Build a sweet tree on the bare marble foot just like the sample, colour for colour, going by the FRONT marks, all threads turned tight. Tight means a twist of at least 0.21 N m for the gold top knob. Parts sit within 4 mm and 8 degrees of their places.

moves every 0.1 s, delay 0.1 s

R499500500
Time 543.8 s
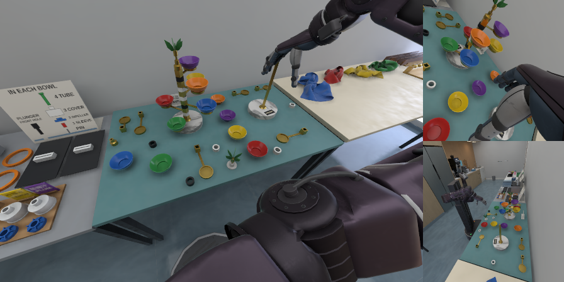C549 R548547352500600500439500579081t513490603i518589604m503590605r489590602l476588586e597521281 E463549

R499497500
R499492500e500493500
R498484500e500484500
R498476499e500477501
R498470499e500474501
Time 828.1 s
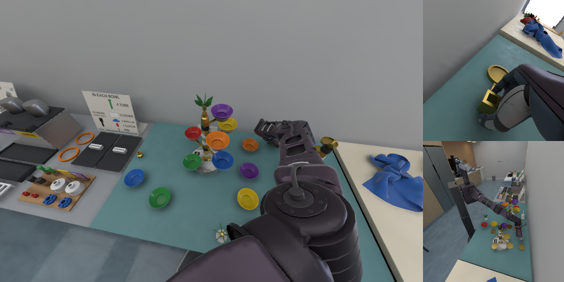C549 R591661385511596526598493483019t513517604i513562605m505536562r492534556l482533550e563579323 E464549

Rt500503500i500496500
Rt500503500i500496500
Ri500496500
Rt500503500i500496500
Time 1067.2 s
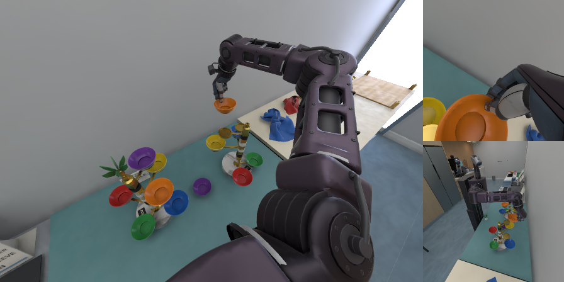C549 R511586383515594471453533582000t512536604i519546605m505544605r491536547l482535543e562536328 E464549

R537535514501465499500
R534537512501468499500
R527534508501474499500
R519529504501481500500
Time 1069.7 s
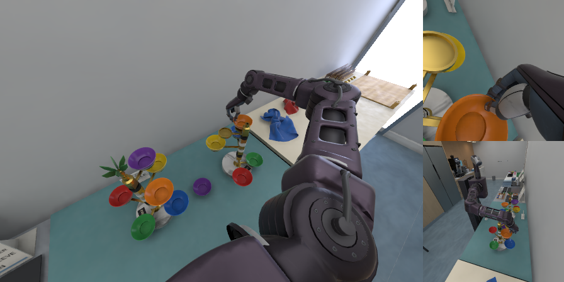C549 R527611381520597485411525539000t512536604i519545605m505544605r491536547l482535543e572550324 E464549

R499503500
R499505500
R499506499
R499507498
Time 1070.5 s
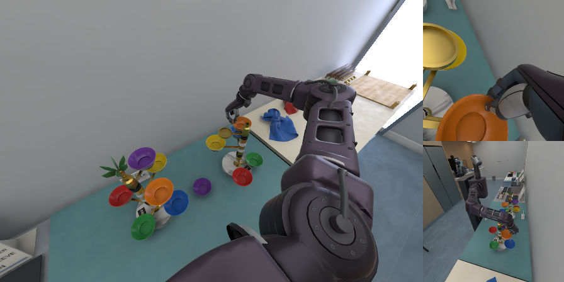C549 R527615381521597485411525539000t512536604i519545605m505545605r491536547l482535543e571551325 E464549

hold
hold
hold
hold
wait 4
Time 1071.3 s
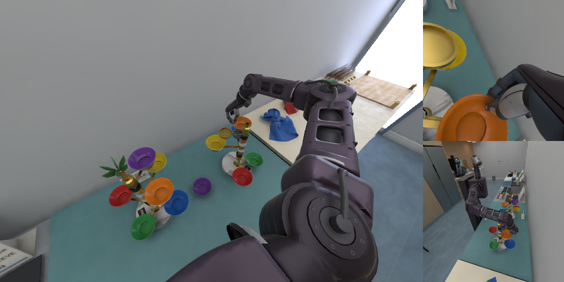C549 R527615381521597485411525539000t512536604i519545605m505545605r491536547l482535543e571551325 E464549

hold
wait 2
Rt503529483i497482490m499484491
hold
hold
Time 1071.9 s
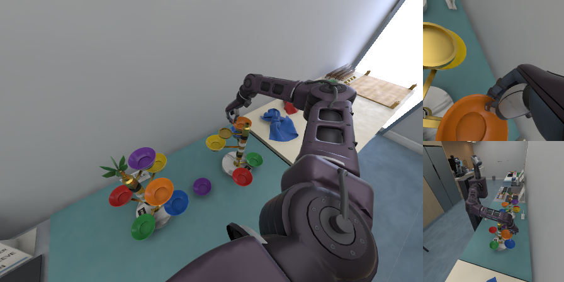C549 R527615381521597485411525539000t512536604i519545605m505545605r491536547l482535543e571551325 E464549

Rt502523488i497487494m499488493
Rt500508497i499496498m500496498
Rt500499500i501501500m500501500
Rt500497500i502503500m500503500
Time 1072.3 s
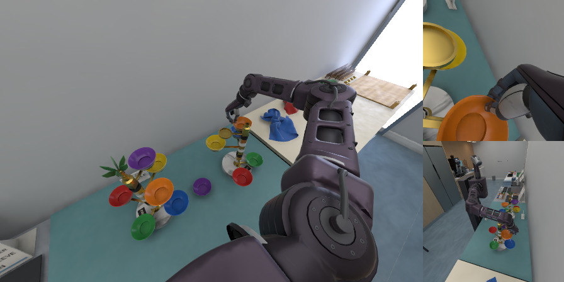C549 R527614381521597485411525539000t511535604i517546605m505545605r491536547l482535543e571551325 E464549

Rt500496500i500504500m500505500
Rt501485500i501514500m500515500r500499503l500498502
Ri501511500m500512500l500499502
Rt501491500r500498506l500499504
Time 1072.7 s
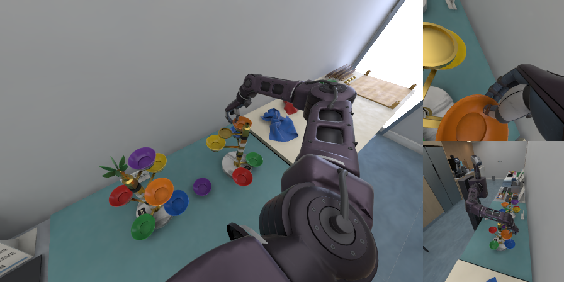C549 R527615381521597485411525539011t511528604i519552605m506552605r491536547l482535543e571551325 E464549

Rl500499502
Rr500500503l501498503
Rr500500502l501499503
Rr500500502l501500503
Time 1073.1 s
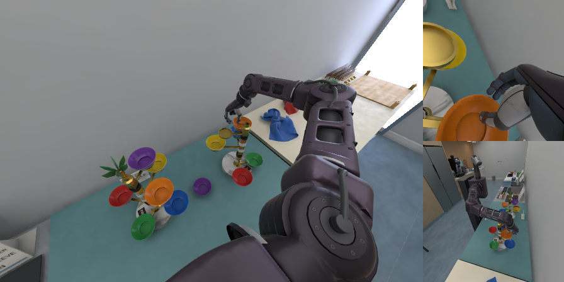C549 R527615381521597485411525539028t512519604i520559605m505560605r491534553l482533547e571551325 E464549

hold
Rr500500501
R499498499
R498494500e498495500
R496489500
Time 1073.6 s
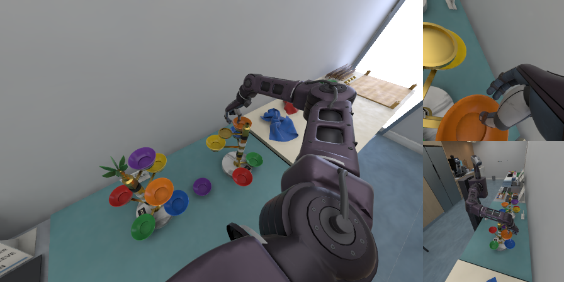C549 R527614381521597485411525539028t512519604i520559605m505560605r491534555l482533550e571551325 E464549

R492481499
R488475497501499499500
R481465491
R475460482500497499500
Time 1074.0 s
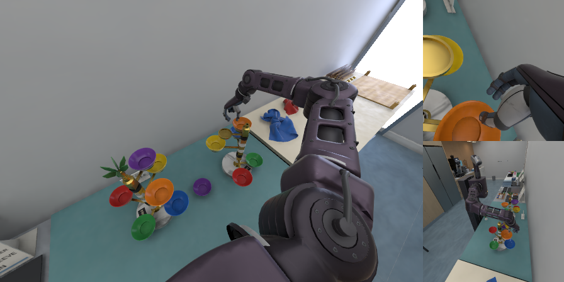C549 R525609381521597485411525539028t512519604i520559605m505560605r492534555l482533550e570549325 E464549

R469457470500496499500
R464457462500495498500
R460462455500495498500e498484499
R457469451500494498500
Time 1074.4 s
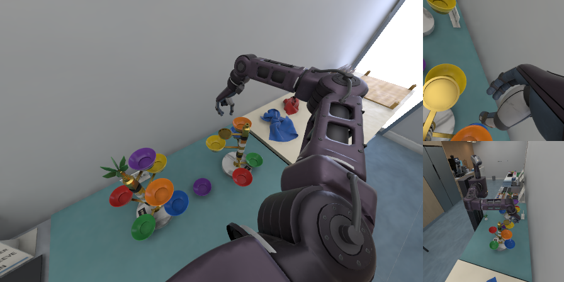C549 R514594372524596487410527535028t512519604i520559605m505560605r492534555l482533550e571545324 E464549

R456480449500494498500
R456491449500493498500
R459509452500494498500
R463525457500495498500e480497510
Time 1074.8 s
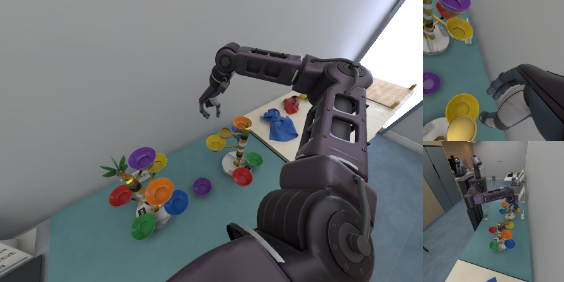C549 R497585352528596491408529527028t512519604i520559605m505560605r491534555l482533550e566539326 E464549

R470543465499496499500e482504510
R475555471499496499500e481510511
R479565475500497500500e478519512
R481569477500497500500e477521512
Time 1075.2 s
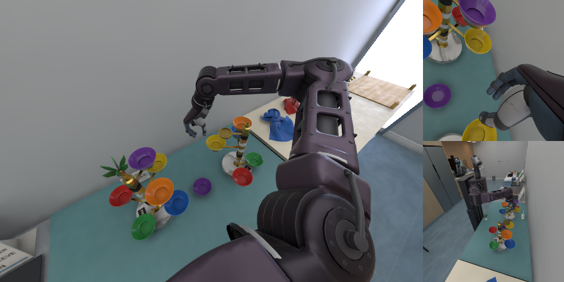C549 R487598341530595492408531523028t512519604i520559605m505560605r491534555l482533550e561540329 E464549

R482570478500497500500
R483570479
R482570479501498500500
R483569479501498500500
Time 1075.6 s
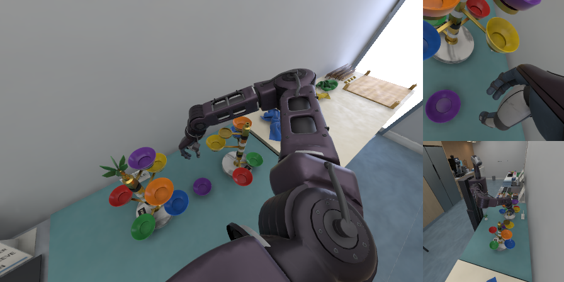C549 R481623333531595493407532519028t512519604i520559605m505560605r491534555l482533550e550548334 E464549

R484563480501497500500e466535504
R487554483e472533500
R490540488500498500500
R493528491
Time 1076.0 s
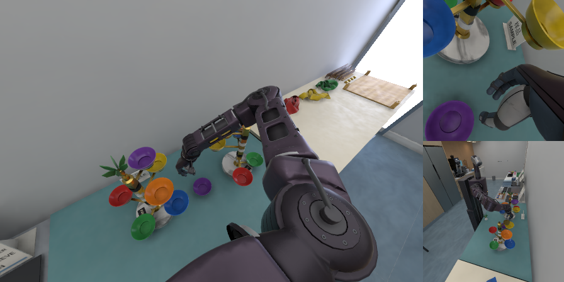C549 R475647326532594495407533517028t512519604i520559605m505560605r491534555l482533550e538561335 E464549

R497515495
hold
R500500500501500500500
hold
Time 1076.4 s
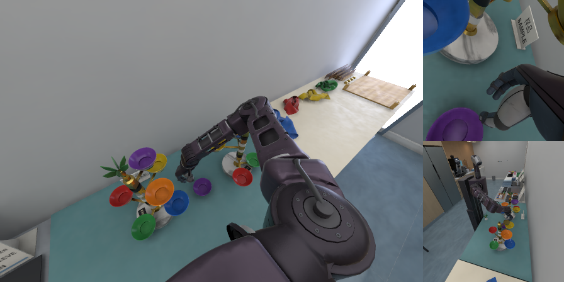C549 R473655324532594494407533516028t512519604i520559605m505560605r491534555l482533550e535567335 E464549

hold
R501504499t500502500m500499500
R503509498t501510498i499496499m500495498r500500499l500500499
R506517498t500504500i500499500m500498500r501500500l500499500
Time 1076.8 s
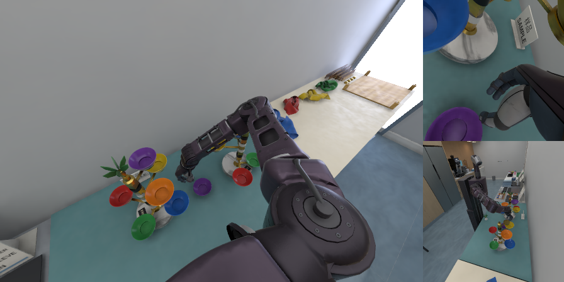C549 R473655324532594495407533516027t512520604i520559605m505560605r491534555l482533550e535567335 E464549

R508523498t501511497i499495499m500495498r500500498l500500499
R509525498t500499501i500500501m500500501r500500501l500500501
R509523498t500494501m500502501
R507519498r500500501
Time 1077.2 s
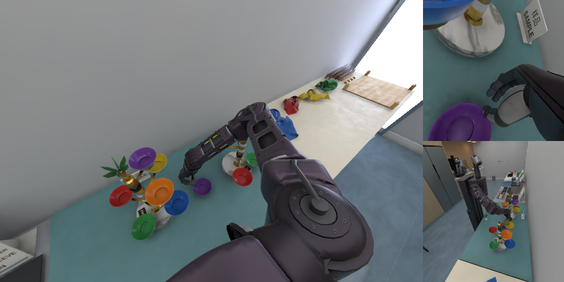C549 R476664324533594495407533516016t513527603i519556605m506556604r492534555l482533550e535573333 E464549

R505515498
R503510499
R502506499
R501503499
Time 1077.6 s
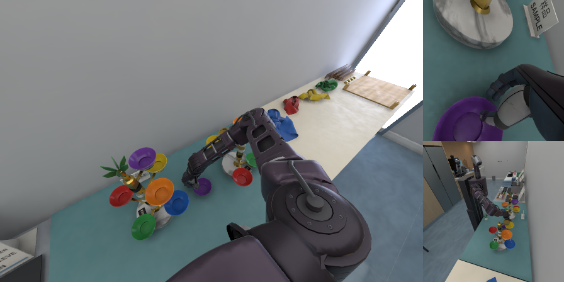C549 R478669324532594495407533516024t513521604i520557605m506558605r492534556l482533550e536576332 E464549

hold
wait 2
Rt500504500i500495500m500495500
hold
Rt500504500i500494500m500495500
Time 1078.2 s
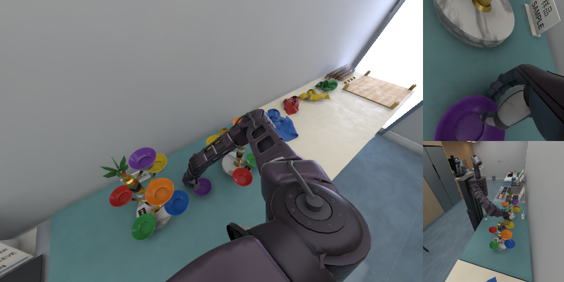C549 R479670324532594495407533516020t513523604i520555606m506555605r492534556l482533550e536577332 E464549

Rt500503500i500494500m500495500
Rt500503500i500494500m500495500
Rt500503501i500494500m500495500
Rt500503501i500494500m500495500
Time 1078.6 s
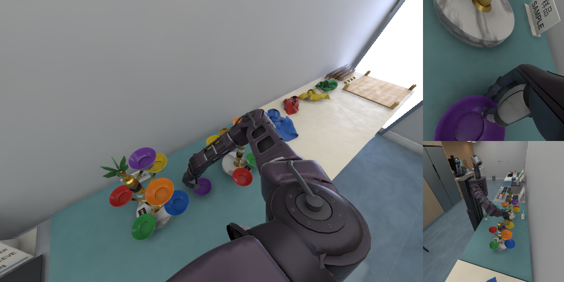C549 R479670324532594495407533516010t513526604i520548606m506550605r492534556l482533550e536577332 E464549

Rt500504500i500495500m500495500
Rt499506500m500495500
Rt499506500
Rt500502499i500497499m500499499
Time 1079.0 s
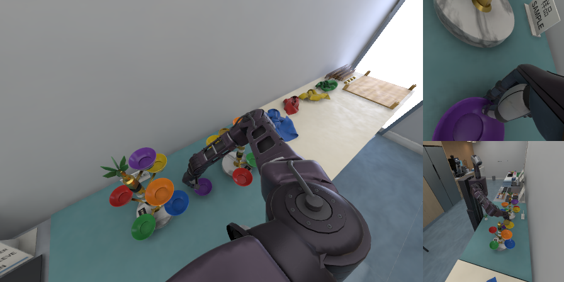C549 R479670324532594495407533516001t513530605i520543606m506544606r492534556l482533550e536577332 E464549

R500500499t502515494i498491497m499493496r500500499l500500499
Rt504527486i495485493m498487492r500500497l501500498
Rt505534479i494482490m498484489
Rt505533480r500500497l501500498
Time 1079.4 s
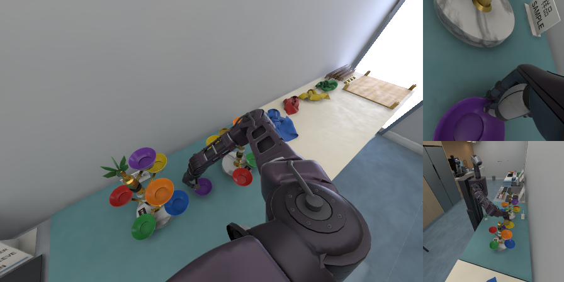C549 R479670324532594495407533516000t513533604i521541605m506542605r492534554l482533549e536577332 E464549

Rt506534480i493482490m498483489l501500498
R500495499i493481490m498483490r500500498l500500498
R500490499t506533480r500500498l500500498
R499481499e503485505
